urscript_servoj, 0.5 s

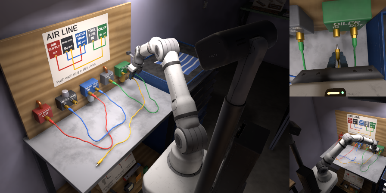R joints 34 45 78 17 41 -44, 670 -355 132, 34 0 -94, -1 -100 0, 13. Torso joints 590. Base. Camera -149 662 975, 45 -65 -61, -80 -60 5
servoj([0.5876, 0.7907, 1.3633, 0.2927, 0.7140, -0.7692])
rq_move(226)
set_torso([0.590])
set_base([0.000, 0.000, 0.0000])

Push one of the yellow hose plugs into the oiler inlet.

servoj([0.5677, 0.8390, 1.2589, 0.2391, 0.7790, -0.7024])
rq_move(255)
set_base([0.000, 0.000, -0.0002])
